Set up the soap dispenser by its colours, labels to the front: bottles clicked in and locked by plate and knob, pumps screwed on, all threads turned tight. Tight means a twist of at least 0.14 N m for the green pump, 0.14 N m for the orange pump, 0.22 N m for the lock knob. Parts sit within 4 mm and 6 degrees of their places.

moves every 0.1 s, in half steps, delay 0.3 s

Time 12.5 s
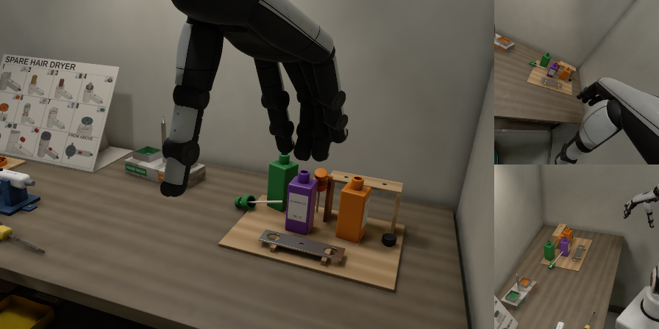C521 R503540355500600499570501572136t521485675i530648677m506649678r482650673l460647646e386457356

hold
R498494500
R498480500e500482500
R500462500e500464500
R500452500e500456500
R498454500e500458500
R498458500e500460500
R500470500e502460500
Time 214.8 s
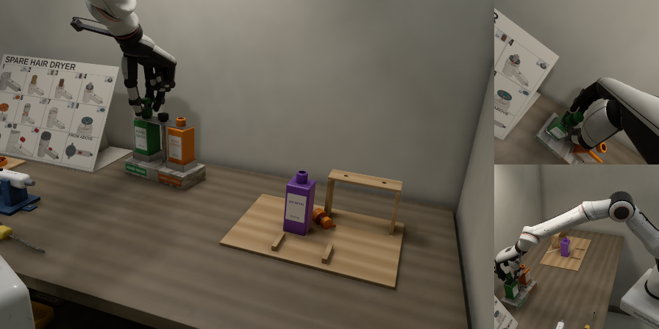C521 R438574532501600498533501594039t521536677i534596678m509597678r486557591l469556582e415467406

R502498496500462502500r500500501l500500501
R502498496500458502500
R502498498500454502500
R502496500502448504500
R502498498502444504500
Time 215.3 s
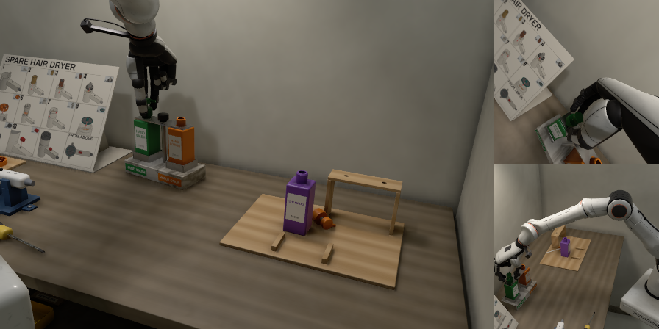C521 R438574532501600499497501600039t521536677i534596678m509597678r486557594l470556585e420468406

R500500498500434502500
R500502498500424502500
R502506498500428504500
R502506496498438504500
R500504496498458502500
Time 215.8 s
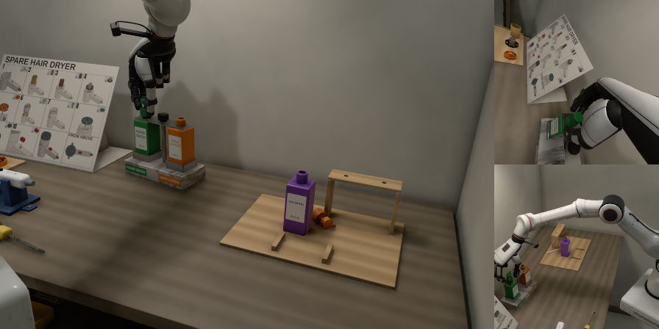C521 R438574532502600500444501583039t521536677i534596678m509597678r486557594l470556585e428477412

hold
hold
hold
R500498496
hold
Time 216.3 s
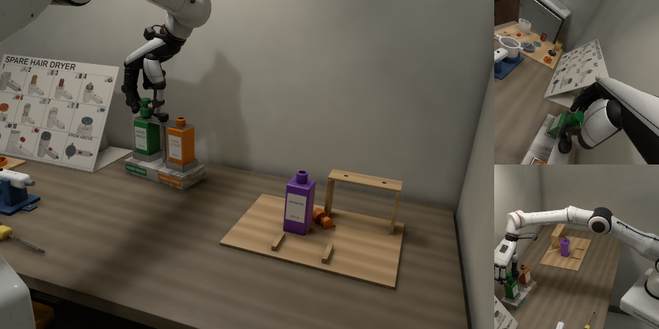C521 R439576532501600500417501556039t521536677i534596678m509597678r486557594l470556585e433494422

Rt501504500i500497500m500495499
Rt501505500i500496500m500494499
Rt500505500i500496500
R500498498500502500500t500504500i500496500m500496500
Rt500504500i500496500m500496500
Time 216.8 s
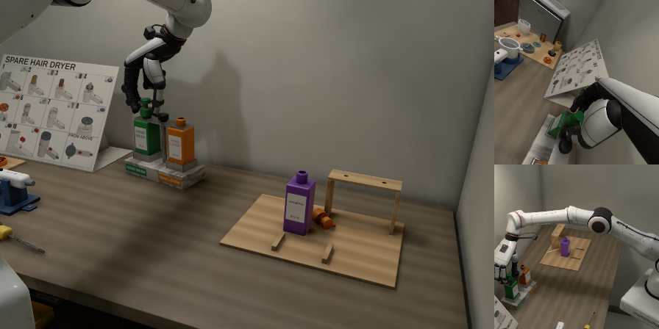C521 R439576532501600499417501556035t521538677i534595678m509594678r486557594l470556585e434495422

R500498496500502500500t500501500i500496500m500496500
Ri499500500m500501500
R500498496500502500500t500505499i499499500m500499500r500500499l500500499
R500498496500510500500t501509498i499497499m500497499r500500496l500500496
R500496496500532500500t501511497i500495498m500495498l501501496
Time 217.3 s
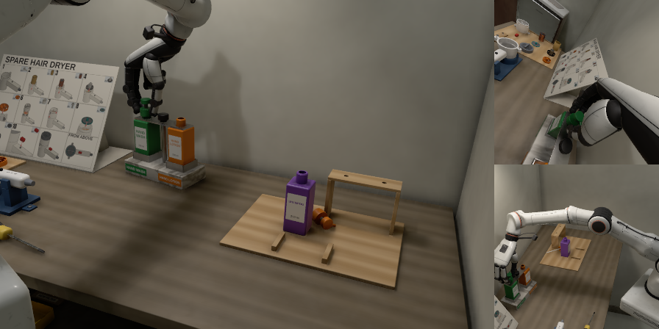C521 R439576532500600499418501557026t521542677i534590678m509589678r486557594l470556585e434494422

R500496498502554500500r500500496l501501496
R498496496502568500500i499495499m500495498r500500496l501501496
R498496496502574500500t502510498r500500496
R498496498502568498500r500501496l500501497
R498496496502558498500r500501496l500501497
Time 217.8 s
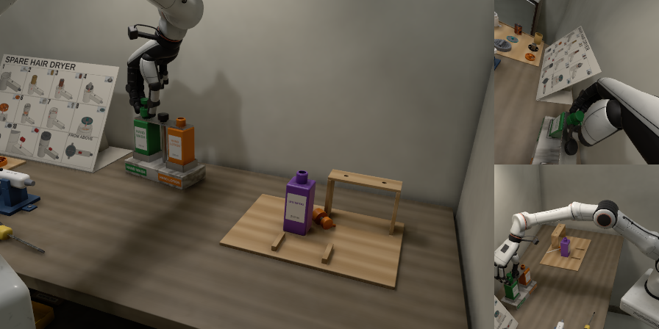C521 R439576532500600499439501579024t521544676i534589677m509589677r486557589l470557580e431485417

R498496496502550498500
R500496498500546498500r499501496l500501497
R498496498500542496500
R498498498500538496500
R498496498502536498500t503510498r500502499l500501499
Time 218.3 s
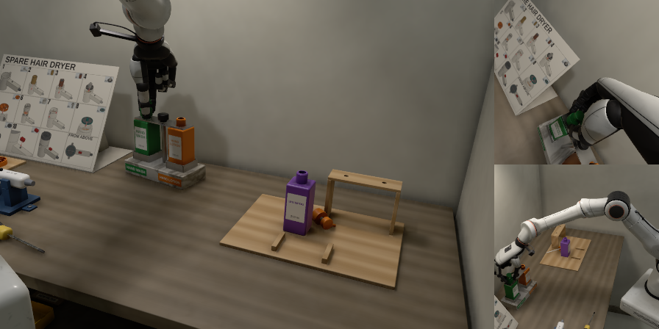C521 R439576532499600499492501600024t520544676i534589678m509589677r486558583l470558575e423471408

R498496498500536498500
R498498498500538498500
R498498498500540498500r499502499
R498498498500542498500
R498498498498550498500
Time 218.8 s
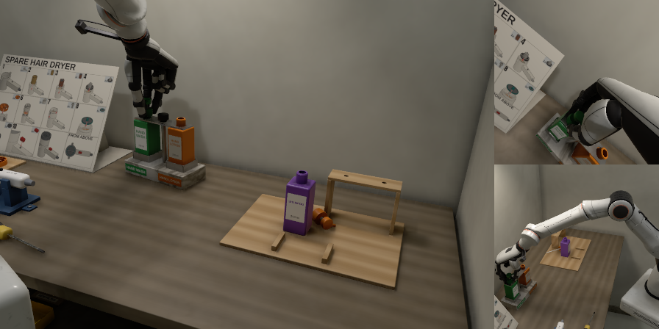C521 R438576532499600499528501596024t521544677i534589678m509589677r486560580l469560573e418468406

R498498498498556496500
R498498500500564496500
R498498500500574496500
R498498500498580498500
R498498500498572498500
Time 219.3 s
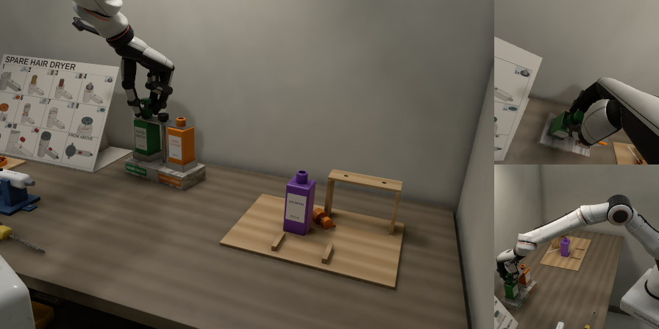C521 R438576532499600499568501573024t521544677i534589678m509589678r485561580l468560573e412469409

R500498498498558498500
R498498498498532498500
hold
hold
hold
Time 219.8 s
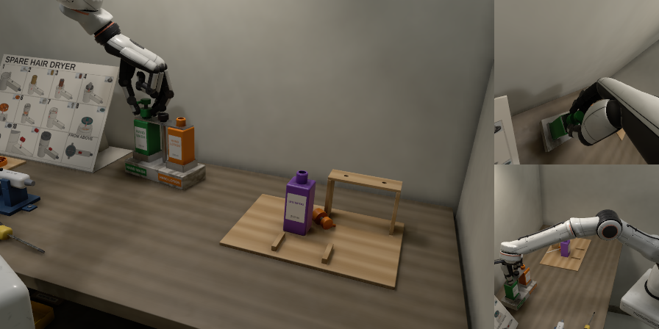C521 R438576532499600500598501518024t521544677i534589678m509589677r485561580l468560573e406482420

R500498498500504500500t502504499i500498499m500498499
R500496498500502500500t500499500i500501500m500501500
R500494498500478500500
R500492496500450500500t500498500i500502500m500501500
R502488496502430500500t500498500i500502500m500502500
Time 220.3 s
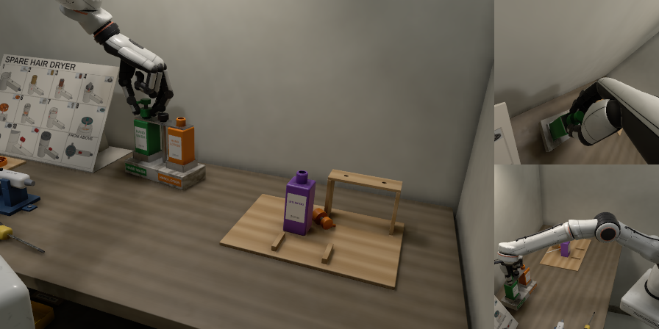C521 R438576532500600499599500515024t521544677i534589678m509589678r485561580l468560573e406485422

R502488496502422500500t500497500i500503500m500503500
R499490494502424502500t500494500i500505500m500506500r500500504l500499502
R501494494502434502500t500495500m500504500r500499506l501496505
R504496496502438502500r501495507l502495506
R502496498502446502500t501500500r500497508l501498507
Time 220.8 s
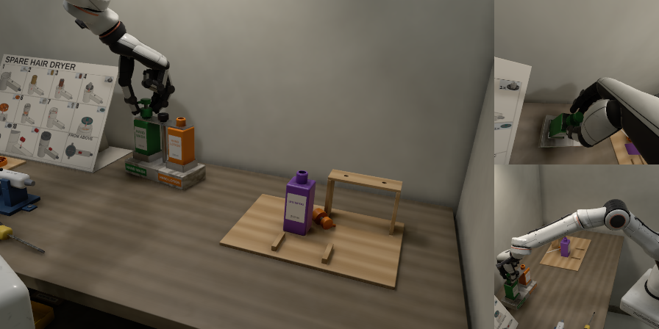C521 R438574532501600498575501566032t521539677i534593678m509593678r485561580l468560573e409473412

R504494498502454502500r500501505
R502496496502458502500r500501505l500501504
R502496496502462504500
R504496498502464504500l501500502
R504498498502464502500r500499501l501499501
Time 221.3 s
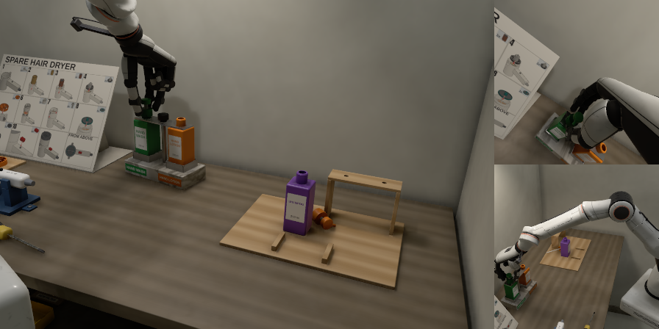C521 R438574532501600498532501595039t521536677i534597678m509596678r486559590l469556582e415467406

R502498498500462502500r500499501
R500498498500458502500
R502498498500454504500
R500496498500448504500
R500498498502442504500
